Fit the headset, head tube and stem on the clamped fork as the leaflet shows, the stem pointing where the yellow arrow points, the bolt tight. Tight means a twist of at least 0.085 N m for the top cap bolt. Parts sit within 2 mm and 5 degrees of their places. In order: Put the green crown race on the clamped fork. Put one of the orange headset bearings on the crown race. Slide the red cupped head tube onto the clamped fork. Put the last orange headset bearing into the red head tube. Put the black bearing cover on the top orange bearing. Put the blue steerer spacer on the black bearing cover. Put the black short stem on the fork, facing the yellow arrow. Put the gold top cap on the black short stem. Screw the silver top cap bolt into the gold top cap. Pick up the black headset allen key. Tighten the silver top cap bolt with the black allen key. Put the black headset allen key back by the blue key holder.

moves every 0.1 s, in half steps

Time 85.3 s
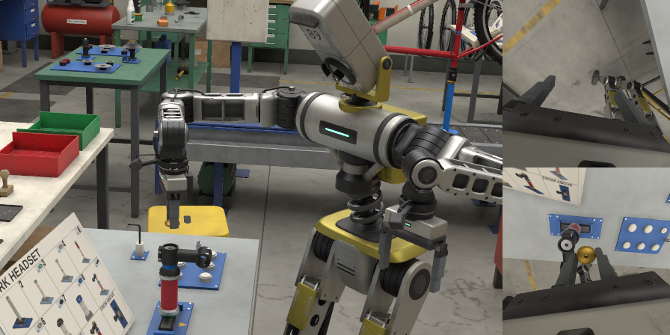C518 R463668657501600501472500596034e458616731 L583655573500600500435500576110e652615587

R500518426499482502500e502500427
R499532457
R499536480497496501500
R498526496
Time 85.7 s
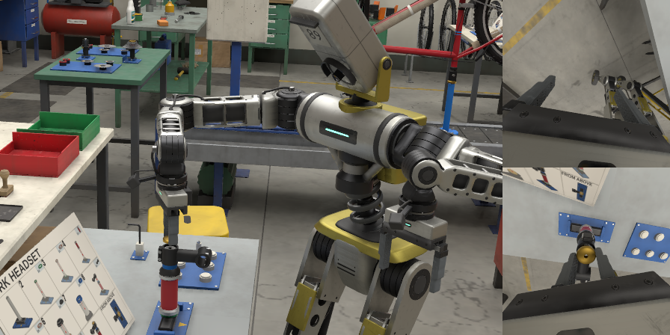C518 R463675648500600500466500594034e458618720 L583655573500600500435500576110e652615587

hold
hold
hold
R500506500
R500510500
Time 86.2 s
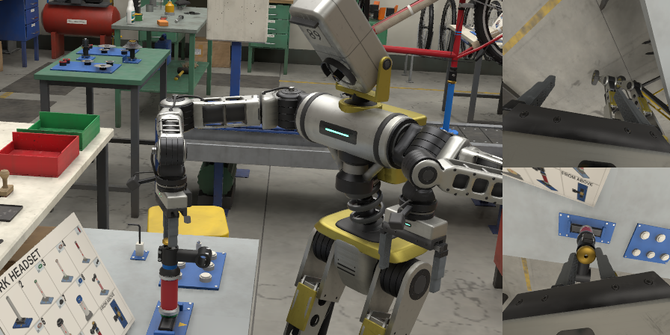C518 R462675648500600500466500594034e458618721 L583655573500600500435500576110e652615587

R500512500
R500512500
hold
hold
